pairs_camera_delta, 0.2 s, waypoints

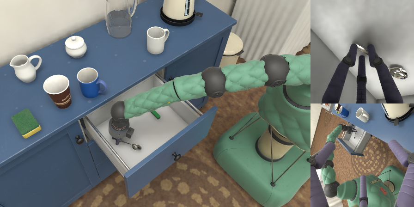R 460 -594 1060, -80 56 22, -22 -60 77, 102. L -168 157 1187, -18 52 83, 80 -42 43, 24. Camera 1075, 4 -58 -81

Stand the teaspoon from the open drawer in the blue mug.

R: position x=+0 y=+0 z=+0 rotation rx=+0.0 ry=-0.1 rz=+0.0 | L: position x=+0 y=+1 z=+1 grip=-24
